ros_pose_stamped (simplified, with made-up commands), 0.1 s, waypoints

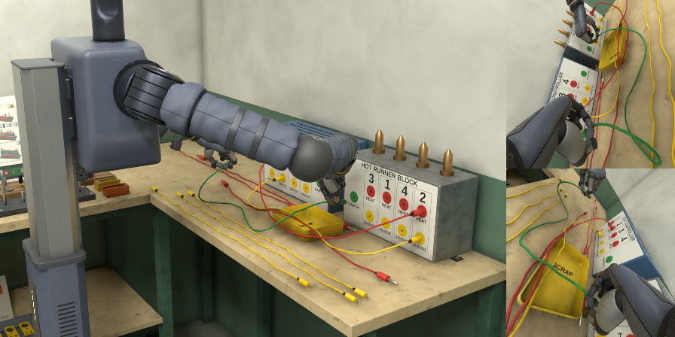R 592 -112 932, 22 1 -98, 18 98 5, 0, tips 17 37 107, 19 52 109, 7 44 70, -10 41 62, -22 39 56. L 449 232 961, 36 25 -90, -74 67 -11, 0, tips 17 -39 106, 19 -50 108, 7 -44 65, -10 -42 58, -22 -41 53. Base. Camera -403 -1475 1542, 46 84 -29, 87 -49 0
right_pose: {position: {x: 0.5916, y: -0.1124, z: 0.9318}, orientation: {x: 0.095, y: 0.989, z: 0.015, w: 0.110}}
right_gripper: {position: 0.0000}
right_thumb: {thumb_x: 0.0174, thumb_y: 0.0373, thumb_z: 0.1070}
right_index: {index_x: 0.0190, index_y: 0.0517, index_z: 0.1088}
right_middle: {middle_x: 0.0069, middle_y: 0.0439, middle_z: 0.0698}
right_ring: {ring_x: -0.0098, ring_y: 0.0409, ring_z: 0.0621}
right_little: {little_x: -0.0216, little_y: 0.0393, little_z: 0.0559}
left_pose: {position: {x: 0.4491, y: 0.2315, z: 0.9608}, orientation: {x: -0.407, y: 0.885, z: 0.040, w: 0.223}}
left_gripper: {position: 0.0000}
left_thumb: {thumb_x: 0.0168, thumb_y: -0.0391, thumb_z: 0.1063}
left_index: {index_x: 0.0194, index_y: -0.0504, index_z: 0.1080}
left_middle: {middle_x: 0.0065, middle_y: -0.0443, middle_z: 0.0652}
left_ring: {ring_x: -0.0096, ring_y: -0.0419, ring_z: 0.0582}
left_little: {little_x: -0.0217, little_y: -0.0408, little_z: 0.0528}
base: {forward: 0.0000, left: 0.0000, turn_left: 0.000}

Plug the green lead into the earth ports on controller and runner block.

right_pose: {position: {x: 0.5945, y: -0.1118, z: 0.9318}, orientation: {x: 0.079, y: 0.988, z: 0.039, w: 0.124}}
right_thumb: {thumb_x: 0.0175, thumb_y: 0.0427, thumb_z: 0.1047}
right_index: {index_x: 0.0201, index_y: 0.0462, index_z: 0.1056}
right_middle: {middle_x: 0.0068, middle_y: 0.0440, middle_z: 0.0700}
right_ring: {ring_x: -0.0099, ring_y: 0.0409, ring_z: 0.0623}
right_little: {little_x: -0.0213, little_y: 0.0393, little_z: 0.0558}
left_pose: {position: {x: 0.4649, y: 0.1747, z: 0.9646}, orientation: {x: -0.341, y: 0.913, z: 0.004, w: 0.223}}
left_gripper: {position: 0.0003}
left_thumb: {thumb_x: 0.0178, thumb_y: -0.0461, thumb_z: 0.1023}
left_index: {index_x: 0.0204, index_y: -0.0434, index_z: 0.1030}
left_middle: {middle_x: 0.0065, middle_y: -0.0443, middle_z: 0.0668}
left_ring: {ring_x: -0.0096, ring_y: -0.0420, ring_z: 0.0596}
left_little: {little_x: -0.0207, little_y: -0.0398, little_z: 0.0549}
base: {forward: -0.0004, left: 0.0000, turn_left: 0.000}
